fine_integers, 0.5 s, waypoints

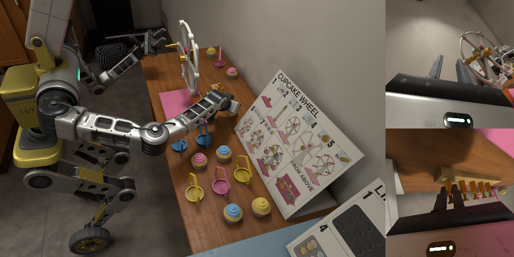R 693 -105 41, 57 46 -68, -62 78 0, 15. L 470 217 257, 49 -60 64, -22 -79 -58, 32. Base. Camera 274 -897 768, 21 69 -70, 96 -29 0
69296,-10488,4150,-7737,22073,3400,1474,46957,21737,25746,8560,-10076,28055,3238,0,0,0

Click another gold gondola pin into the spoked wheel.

69302,-10476,5830,-7730,22067,3392,0,46960,21731,25750,8558,-10074,28056,3238,3,1,0
